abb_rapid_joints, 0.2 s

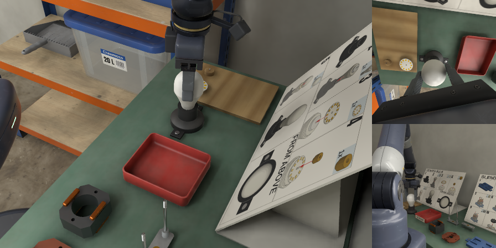R joints -21 43 85 0 52 24, 499 169 102, 0 0 -100, -4 -100 0, 57. Torso joints 514. Camera 493 -395 547, 1 71 -70, 100 2 3
MoveAbsJ [-21.0,42.8,85.4,-0.1,52.1,23.6], vmax, fine, tool0;
g_MoveTo 57.1;
Set_torso [514.5];

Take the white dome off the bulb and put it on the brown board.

MoveAbsJ [-21.0,41.8,85.1,-0.1,53.4,23.6], vmax, fine, tool0;
g_MoveTo 51.2;
